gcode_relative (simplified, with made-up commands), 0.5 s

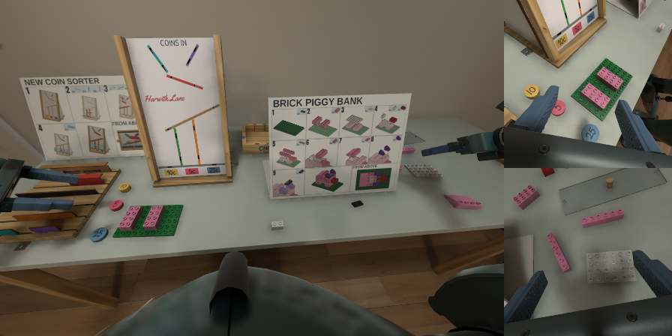R 480 -649 117, 65 2 -76, 3 -100 1, 110. L 386 380 147, 33 -69 -65, -91 -42 -1, 73. Base. Head -5 43. Camera 112 -7 440, 73 -6 -68, -9 -100 0

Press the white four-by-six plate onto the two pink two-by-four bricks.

T1 G91 G1 X2.7 Y-11.3 Z-59.3 A0.0 B0.1 C-6.1 S110.0
